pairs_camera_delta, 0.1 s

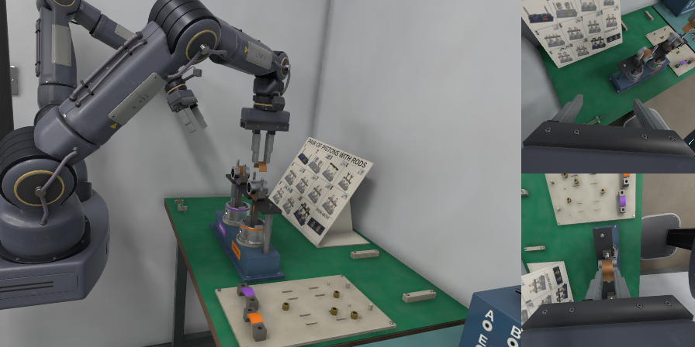R 1 -38 951, -10 96 25, -93 0 -37, 20. L -201 -150 1221, 48 87 11, -21 23 -95, 92. Base. Camera 484, 10 -96 -25

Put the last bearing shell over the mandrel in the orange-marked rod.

R: position x=-3 y=+2 z=+8 rotation rx=+0.3 ry=+0.0 rz=-0.1 grip=-20 | L: position x=+0 y=+0 z=+0
